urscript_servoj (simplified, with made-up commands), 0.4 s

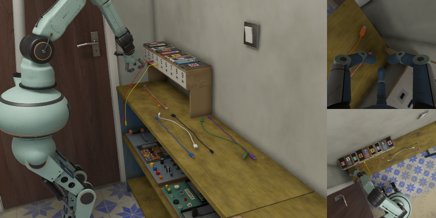R joints -17 36 109 -77 -19 83, 530 259 884, 39 48 -79, 86 14 50, 26, tips 0 -21 133, 19 11 133, -18 11 133. Torso joints 277. Base. Camera -199 -1724 1460, 38 85 -37, 90 -43 -5
servoj([-0.2935, 0.6214, 1.9010, -1.3504, -0.3299, 1.4400])
rq_move(208)
set_thumb([0.000, -0.021, 0.133])
set_index([0.019, 0.011, 0.133])
set_middle([-0.018, 0.011, 0.133])
set_torso([0.277])
set_base([0.000, 0.000, 0.0000])

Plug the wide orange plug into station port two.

servoj([-0.2726, 0.7108, 1.7769, -1.8321, -0.4369, 1.8007])
set_index([0.018, 0.010, 0.133])
set_base([0.000, 0.000, 0.0001])
